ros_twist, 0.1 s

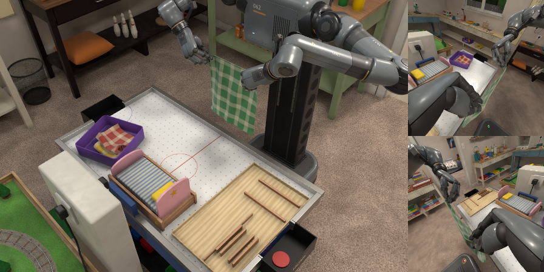R 344 -117 306, -58 42 -70, 75 61 -25, 0, tips 15 40 124, 24 50 125, 6 50 125, -13 47 121. L 348 100 307, -58 -39 -72, -73 64 24, 0, tips 14 -41 124, 24 -52 125, 6 -52 125, -13 -48 121. Base. Camera 1219 750 1070, -50 -52 -69, -70 72 -4

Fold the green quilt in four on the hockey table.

right_twist: {linear: {x: 0.000, y: 0.000, z: 0.000}, angular: {x: 0.00, y: 0.00, z: 0.00}}
right_gripper: {position: 0.000}
right_thumb: {thumb_x: 0.000, thumb_y: 0.000, thumb_z: 0.000}
right_index: {index_x: 0.000, index_y: 0.000, index_z: 0.000}
right_middle: {middle_x: 0.000, middle_y: 0.000, middle_z: 0.000}
right_ring: {ring_x: 0.000, ring_y: 0.000, ring_z: 0.000}
left_twist: {linear: {x: 0.000, y: 0.000, z: 0.000}, angular: {x: 0.00, y: 0.00, z: 0.00}}
left_gripper: {position: 0.000}
left_thumb: {thumb_x: 0.000, thumb_y: 0.000, thumb_z: 0.000}
left_index: {index_x: 0.000, index_y: 0.000, index_z: 0.000}
left_middle: {middle_x: 0.000, middle_y: 0.000, middle_z: 0.000}
left_ring: {ring_x: 0.000, ring_y: 0.000, ring_z: 0.000}
cmd_vel: {linear: {x: -0.058, y: 0.000}, angular: {z: 0.00}}
